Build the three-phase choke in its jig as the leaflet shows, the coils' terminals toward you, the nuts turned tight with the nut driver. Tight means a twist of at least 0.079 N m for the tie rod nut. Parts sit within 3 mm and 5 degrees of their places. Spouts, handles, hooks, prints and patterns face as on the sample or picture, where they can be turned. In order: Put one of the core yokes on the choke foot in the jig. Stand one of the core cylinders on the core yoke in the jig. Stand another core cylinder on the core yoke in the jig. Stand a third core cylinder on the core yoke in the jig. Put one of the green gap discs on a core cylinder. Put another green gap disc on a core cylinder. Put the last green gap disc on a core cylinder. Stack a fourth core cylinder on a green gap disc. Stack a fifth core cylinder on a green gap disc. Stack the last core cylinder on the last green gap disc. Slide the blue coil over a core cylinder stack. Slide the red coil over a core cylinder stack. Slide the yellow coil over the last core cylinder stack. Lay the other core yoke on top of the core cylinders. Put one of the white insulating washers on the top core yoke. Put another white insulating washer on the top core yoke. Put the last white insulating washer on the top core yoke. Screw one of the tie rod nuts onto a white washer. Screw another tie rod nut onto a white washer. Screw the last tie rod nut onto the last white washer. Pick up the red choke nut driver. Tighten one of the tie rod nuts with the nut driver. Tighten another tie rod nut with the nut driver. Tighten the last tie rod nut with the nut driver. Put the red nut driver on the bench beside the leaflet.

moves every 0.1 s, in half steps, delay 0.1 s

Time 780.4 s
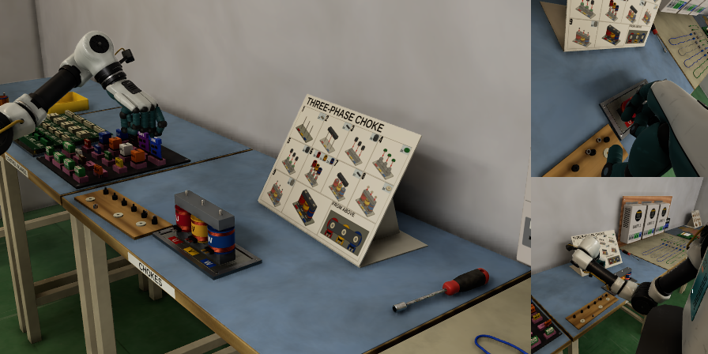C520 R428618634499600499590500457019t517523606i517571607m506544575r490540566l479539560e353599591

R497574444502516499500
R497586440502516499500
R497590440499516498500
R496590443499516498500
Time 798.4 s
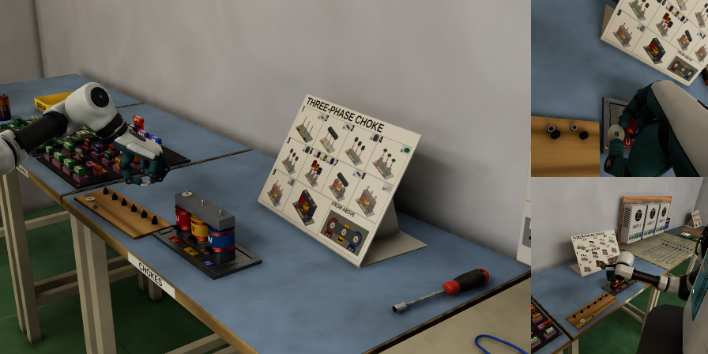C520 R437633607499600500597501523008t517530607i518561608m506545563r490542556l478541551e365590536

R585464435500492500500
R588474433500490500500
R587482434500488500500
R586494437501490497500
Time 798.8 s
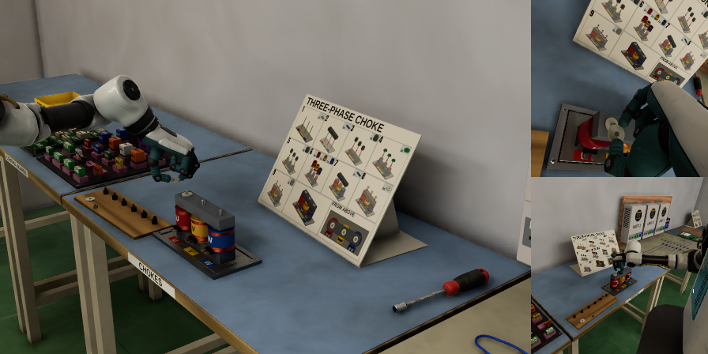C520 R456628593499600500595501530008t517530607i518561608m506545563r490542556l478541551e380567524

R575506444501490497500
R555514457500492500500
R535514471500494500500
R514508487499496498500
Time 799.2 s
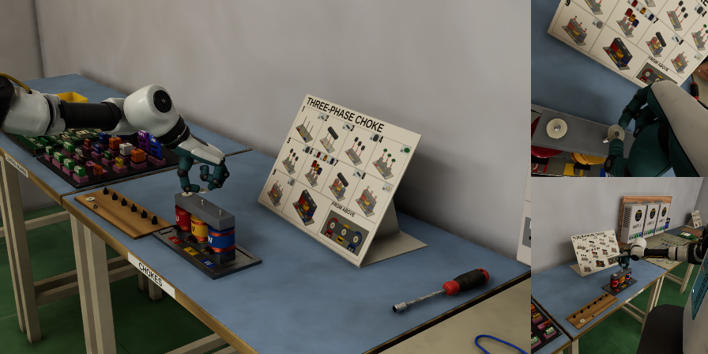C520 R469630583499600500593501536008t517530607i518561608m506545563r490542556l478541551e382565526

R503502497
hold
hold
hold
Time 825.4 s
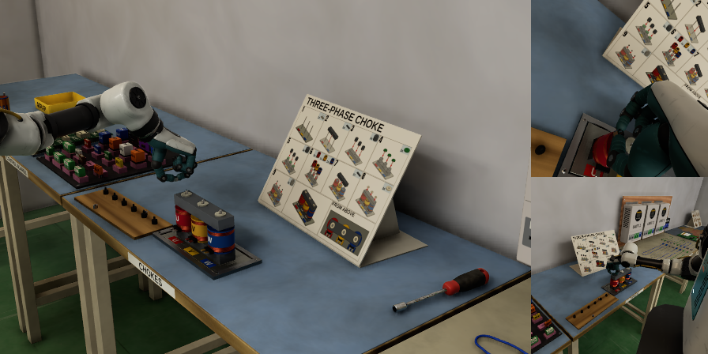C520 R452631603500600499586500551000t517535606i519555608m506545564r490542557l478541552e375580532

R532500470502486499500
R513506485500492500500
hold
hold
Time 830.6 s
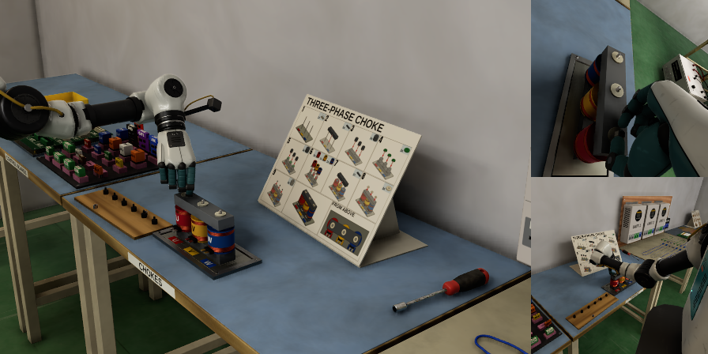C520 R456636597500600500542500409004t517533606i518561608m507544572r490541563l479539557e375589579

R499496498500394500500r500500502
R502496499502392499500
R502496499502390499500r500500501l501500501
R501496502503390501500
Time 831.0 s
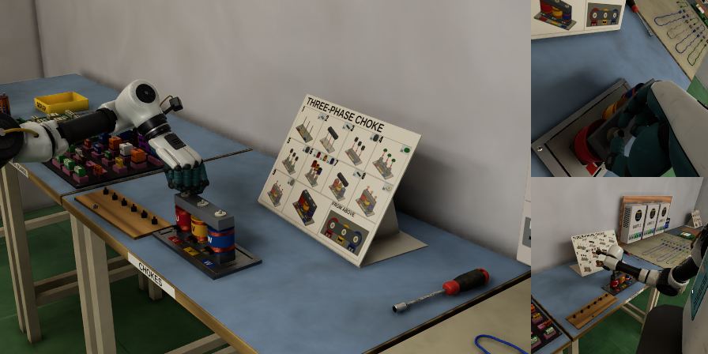C520 R456636597500600500589500455004t517533606i518561608m507544573r490541565l478539559e371593560

R501498502501390502500
R502496504502394499500t500501500
R502496504502404499500
R500496504503416501500m500500501
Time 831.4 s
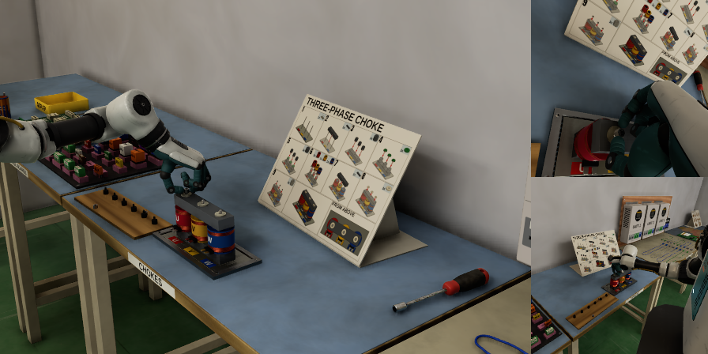C520 R457636597500600499592500538004t517534606i518561608m507544573r490541566l479539559e375580533

R500496504503424501500
R501494502503428501500
R503496501501436502500
R503496501500436500500
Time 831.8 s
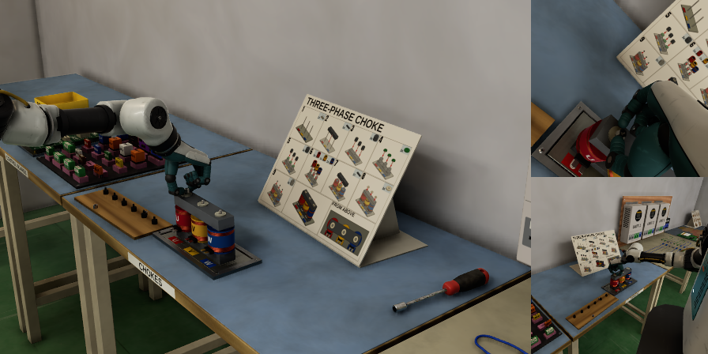C520 R457636598500600500565500576003t518534606i518561608m507544574r490541566l479539559e380572529

R499496503500434500500
R499494503500434500500
R497496503501434502500
R495496504503448501500
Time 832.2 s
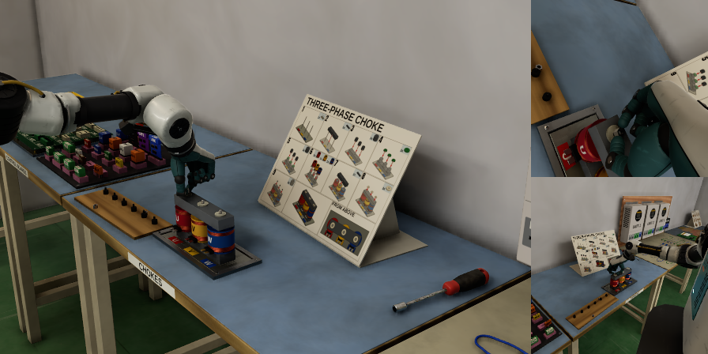C520 R457636598500600499524501597004t518534607i518561608m507544574r490541566l479539559e385570534

R495494504502474499500
hold
R496496500
hold
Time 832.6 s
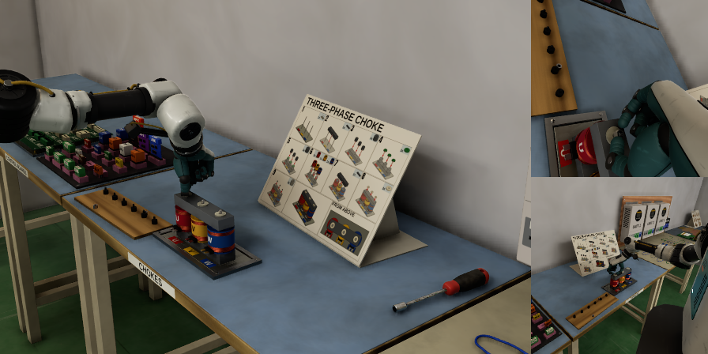C520 R457636599500600500507500600004t517533607i518561608m507544574r490541566l479539559e387570541

Rt500500499i500495500
R497496499
Ri500495500
Ri501495499
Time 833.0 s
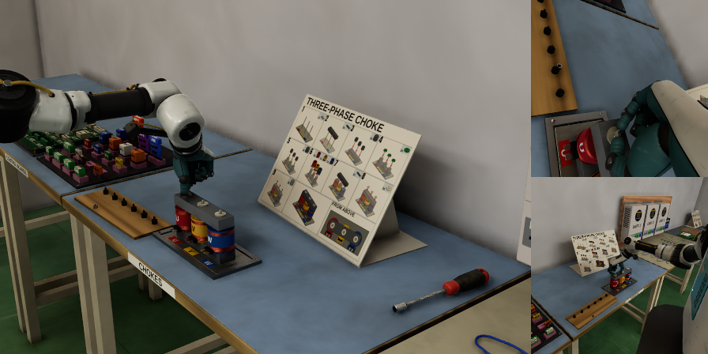C520 R457636598500600500507500600002t517533606i518557608m507544574r490541566l479539559e387571541

Ri500499499
Rt501503499i501498498m500500499
Rt501505498i501496497m500500497r500500497l500500498
Rt501506498i501494497
R497496499500514500500t500505498m500500497r500500497l501500497
R498496496498540501500t500506498i501493497m500500497r500500497
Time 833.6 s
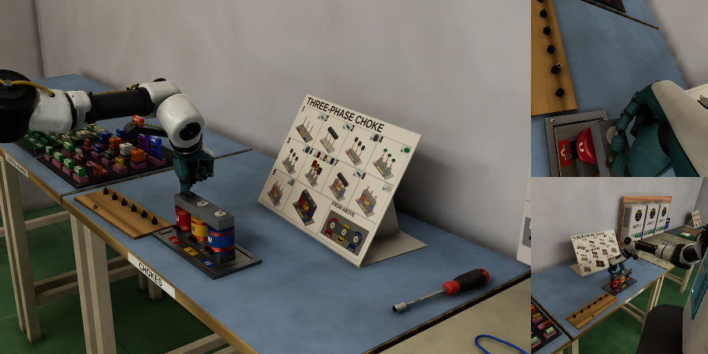C520 R457636598500600500508500600000t518534606i519555608m507544571r490540563l479539557e387570541

R498496496497558499500m500500497l501501498
R497498497499566498500m500500497r500500497l500500498
R497498497502566499500m500500497l500500498
R497498497502564499500m500500497r500500497l500500498
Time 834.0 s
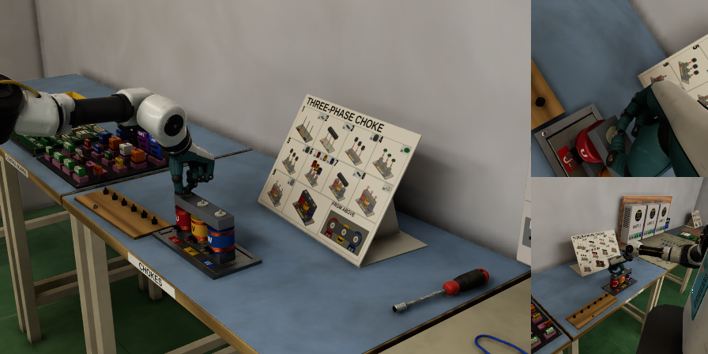C520 R457636598500600499547500588000t518535606i519555608m507544567r490540560l479539554e384569532

R497498499500564500500
R496498500500570500500m500500497r499501498l500501498
R495498498499574498500
R495498498499580498500
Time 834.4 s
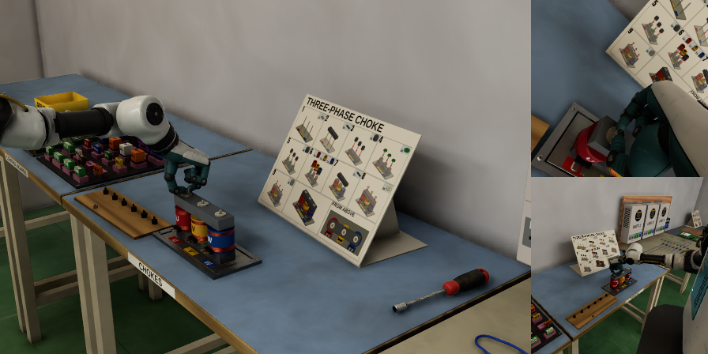C520 R457636598500600500583500556000t518535606i519555609m507544564r490541557l479540552e379573529

R496498500500590500500m500501499r500501499l500501499
R496498500500604500500
R495498498498608501500
R496498500498610501500r500502499
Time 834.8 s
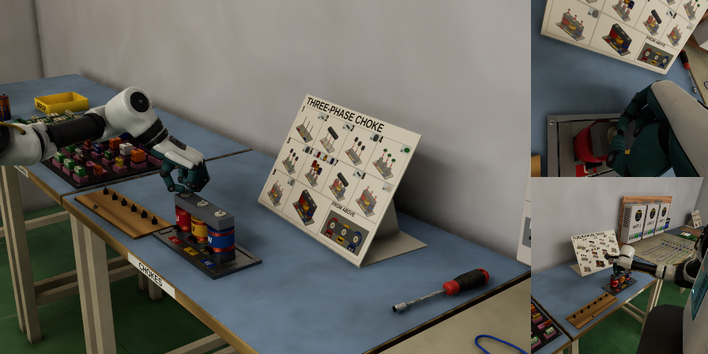C520 R457636597500600501600500493000t518535606i519555609m507545562r490542556l478541551e372587540

R494498501498610501500
R494498501498608501500
R495498502498608501500
R495498502500606500500
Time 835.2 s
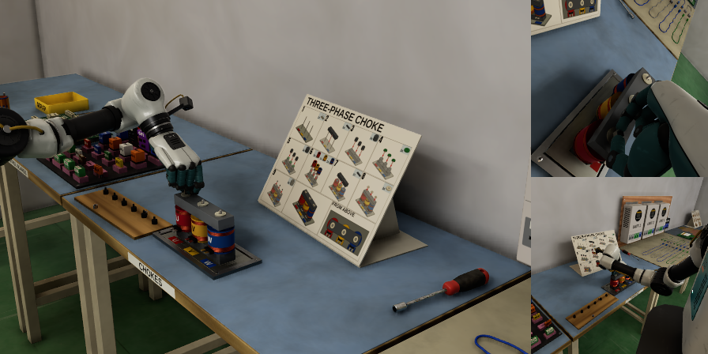C520 R456636597500600500566500425000t517534606i519555608m507545562r490543556l478541551e372593566

R495498504500592500500
R495498504500574500500
R497498503501566502500
R496496502501548502500
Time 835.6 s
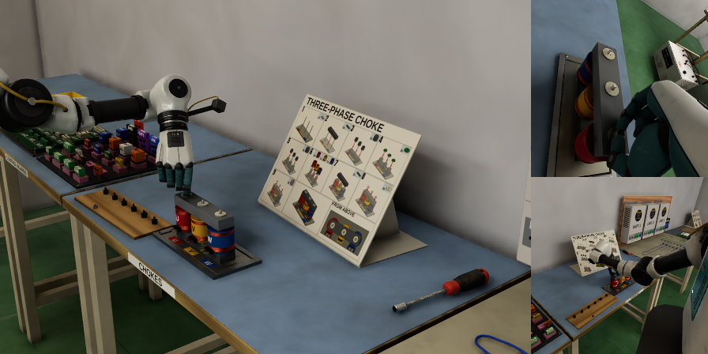C520 R456636597501600500509500400000t517535606i519555608m507545562r490543556l478541551e378583587

R496496502501524502500
R496496500
hold
hold
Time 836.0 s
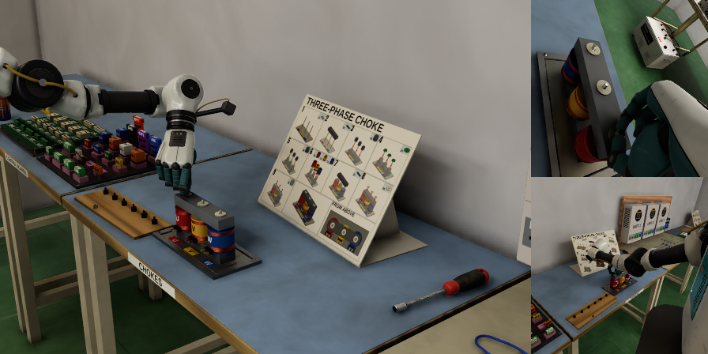C520 R456636598500600500492500400000t517535606i519555608m507545562r490543556l478541551e383575594

Rt501502499i501497498
Rt500499500i500501500
Rt500497500i500502500
Rt500496501i499503500
Rt500497500
Rt500501500
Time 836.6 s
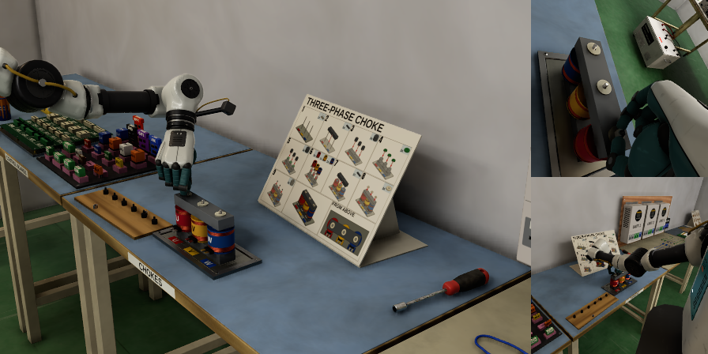C520 R456636598499600500493500400005t517532606i518558608m507545562r490543556l478541551e383575594

R497494499499484498500i500503500m500499503r500498502l500499501
R497494497499458498500m500498507r500499504l500499503
R494496496500442500500t501501500i500502499m500498507r500498507l501497504
R496496495500432500500m500500507l501499505
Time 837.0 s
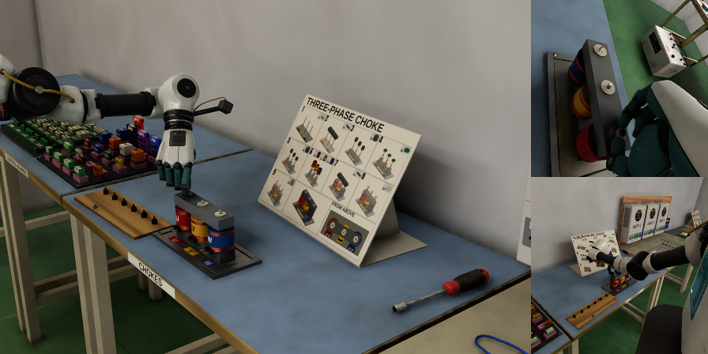C520 R456636598500600500506500400004t517533606i518561608m507544566r490542558l478541552e380580590

R499496498500414500500m499501505r500500504
R499498498500400500500r500500502l500500502
R501498497500392500500r500500502l500500502
R502496499502392499500i500499500m500500501
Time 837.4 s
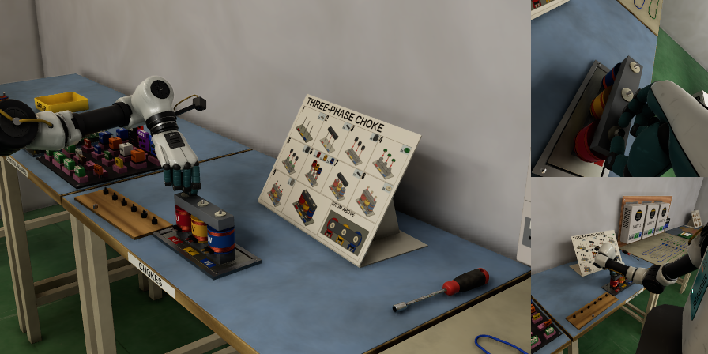C520 R456636597500600500561500421004t518533606i518561608m506544573r490541564l479539557e373592572

R500496500503390501500r500499501l500500502
R500496500501390502500
R501496502500392500500
R502496504503396501500
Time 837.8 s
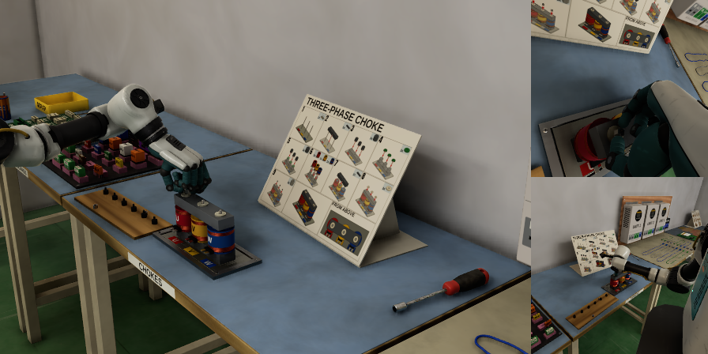C520 R456636597500600499599500488004t518533606i518561608m506544574r490540565l478539559e371590545

R500496504503408501500
R502496504503418501500
R502496504503426501500r500500501
R503494501503430501500
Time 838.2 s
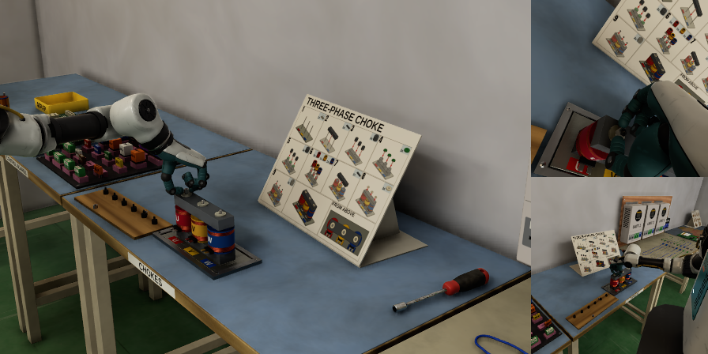C520 R456636598500600499584501554004t518534606i518561608m506544574r490540565l478539559e377576530

R502496499503436501500
R501496502500436500500
R499494503500436500500
R497494503500434500500
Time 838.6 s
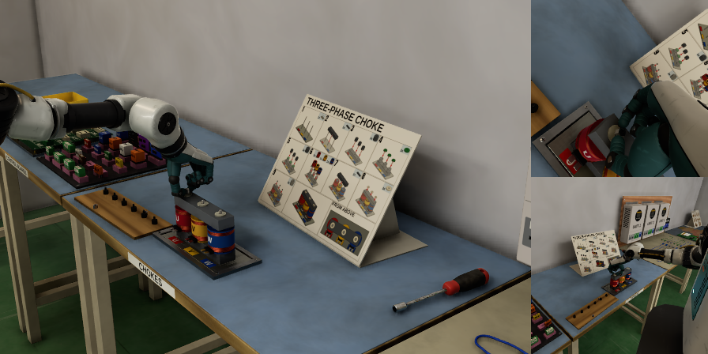C520 R457636598500600499550501587003t518534606i518561608m506544574r490540566l478539559e383570531

R497496503500434500500
R495496504502452499500
R497496503502478499500
R496496500
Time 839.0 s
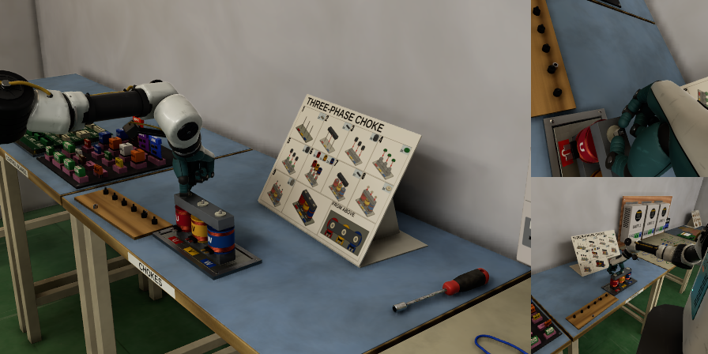C520 R457636598500600500508500600004t518533606i518561608m506544574r490540566l478539559e387571541

hold
hold
hold
hold
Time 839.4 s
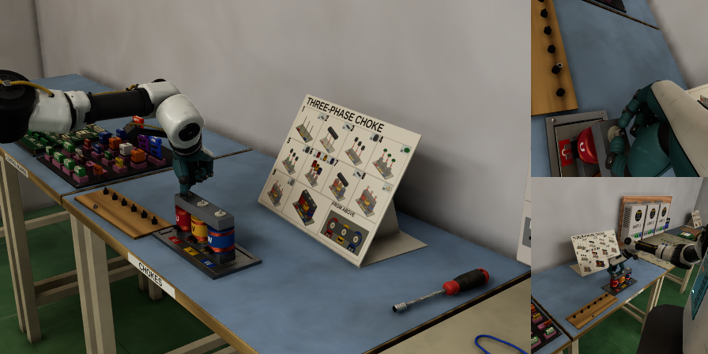C520 R457636598500600500507500600004t518533606i518561608m506544574r490540566l478539559e387571541

R498496501t500505500i500495500
hold
R498496501t500499500i501495500
R498496501i501495500
Rt500501499i500498499r500500499
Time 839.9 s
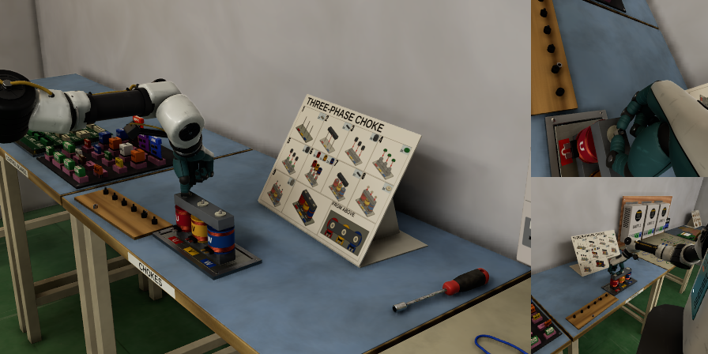C520 R457636598500600500507500600001t518534607i519557608m506544574r490540566l478539559e387570541

Rt500505497i500497497m500500498r500500497l501500498
R499498498500508500500t500505498i500498498m500500497
R499496498500532500500i501497498m500500497r500500497l501500497
R498496496498554501500m500500497r500500497
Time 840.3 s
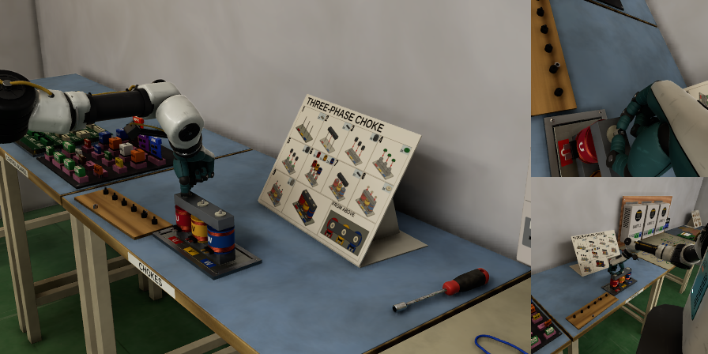C520 R457636598500600500512500599000t518535606i519556608m506544572r490540564l479539558e387571540

R497496497500564500500m500500497r500500497l500500498
R497496499500564500500i500496498m500500497r500500497l500500498
R497496499500564500500t501504499m500500497r500500497l500501498
R497496499502564499500t501504498i501495497m500500497l501501498
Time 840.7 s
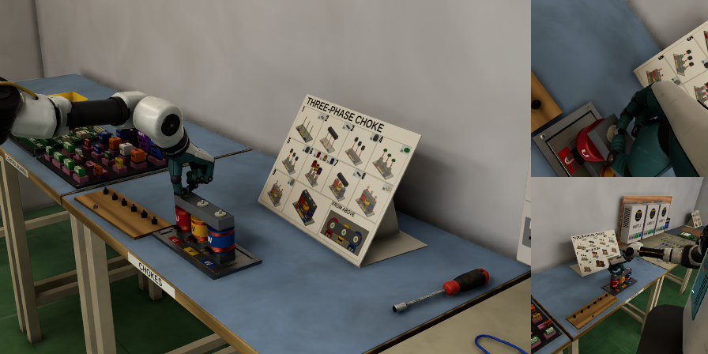C520 R457636598499600499553501584000t517535606i519556608m506544568r490540560l479539555e383569531

R497496499501568497500t501505498m500500497r500501498l500501498
R497496499499574498500m500500497l500501498
R496496500500578500500m500501498r499501498
R496496500500588500500i501494497m500501498r499501499l500501499
